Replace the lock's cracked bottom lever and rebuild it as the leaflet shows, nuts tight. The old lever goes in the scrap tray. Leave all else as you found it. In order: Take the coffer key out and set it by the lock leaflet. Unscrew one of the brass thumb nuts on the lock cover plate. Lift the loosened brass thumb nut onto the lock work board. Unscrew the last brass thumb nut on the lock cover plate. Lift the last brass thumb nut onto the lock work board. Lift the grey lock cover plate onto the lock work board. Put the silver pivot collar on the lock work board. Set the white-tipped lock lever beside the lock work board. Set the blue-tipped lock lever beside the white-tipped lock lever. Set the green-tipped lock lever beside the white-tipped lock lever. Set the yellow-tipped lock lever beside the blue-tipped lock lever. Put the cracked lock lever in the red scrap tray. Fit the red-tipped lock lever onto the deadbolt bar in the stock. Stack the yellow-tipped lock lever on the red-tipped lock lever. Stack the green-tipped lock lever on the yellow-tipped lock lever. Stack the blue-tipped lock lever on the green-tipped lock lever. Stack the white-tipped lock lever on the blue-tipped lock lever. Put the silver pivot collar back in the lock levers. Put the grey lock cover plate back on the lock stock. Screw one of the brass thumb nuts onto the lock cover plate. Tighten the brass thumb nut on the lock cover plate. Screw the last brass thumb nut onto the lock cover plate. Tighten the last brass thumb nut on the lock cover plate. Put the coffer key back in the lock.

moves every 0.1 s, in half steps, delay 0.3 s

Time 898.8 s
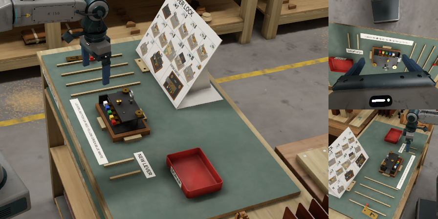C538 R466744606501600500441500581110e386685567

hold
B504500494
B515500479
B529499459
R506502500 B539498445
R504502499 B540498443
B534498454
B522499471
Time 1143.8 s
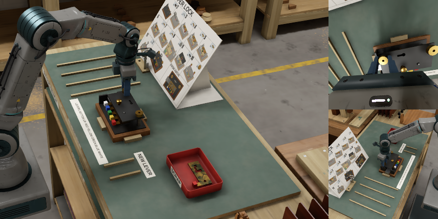C538 R488785641501600502517501401026e430692583

R500500500501624501500
R500500500501626501500
R500500500503626503500
R500502500503624503500
R501502501500624503500
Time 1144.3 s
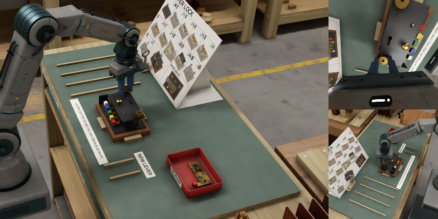C538 R488785641502600501420502440026e427692586

R503502500500624503500
R503502500503624503500
R503502500503624503500
R503502500503626503500
R503502500501626501500
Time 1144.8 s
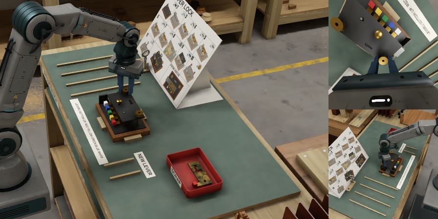C538 R488785641502600501411501545026e425691589

R504502499501624501500
R504502499501624501500
R504502499501624501500
R503502497501626501500
R503502497501626501500
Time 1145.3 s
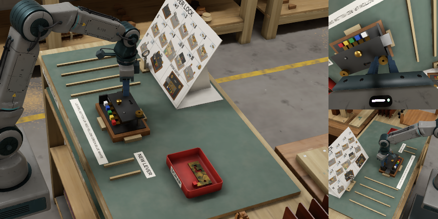C538 R488785641501600501500499600026e423691592

R503502497501624501500
R503502497501624501500
R503502497500624500500
R502502496500626503500
R500502497500626503500
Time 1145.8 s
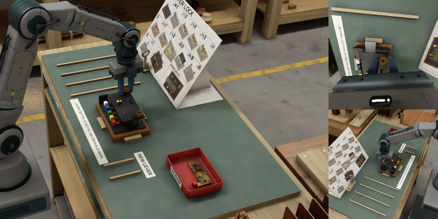C538 R488785641501600502590498544026e421692595

R500502497500602503500
R500502497499556501500
hold
hold
hold
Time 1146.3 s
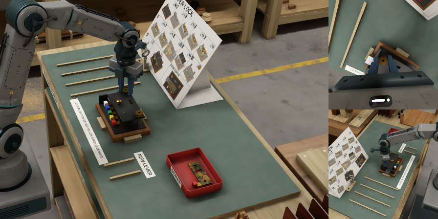C538 R488785641502600502583500444026e418692598

R502502496500500500510
hold
hold
hold
R499500501500476500500
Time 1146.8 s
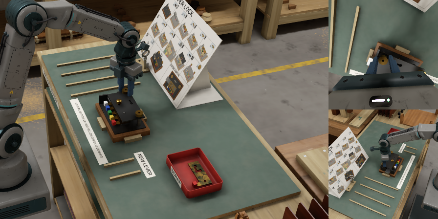C538 R488786640502600502578500437036e418692598

R500500500500430500500
R500500500499392499500
R503500500499378499500
R501500501499376499500
R501500501500376500500
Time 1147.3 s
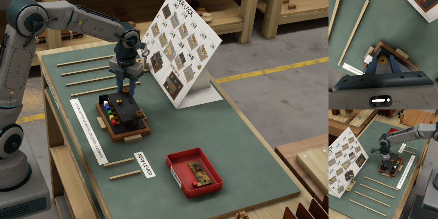C538 R488786640501600502593499464036e419692597

R500498500500376500500
R500498500500376497500
R500500500500376497500
R499500501499376499500
R501500501499374499500
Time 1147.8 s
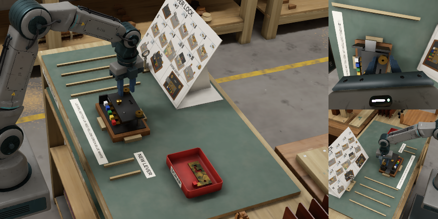C538 R489786641501600501574498567036e421692594

R501500501499374499500
R500500500499376499500
R499500501499376499500
R497500500500376500500
R499500499499376499500
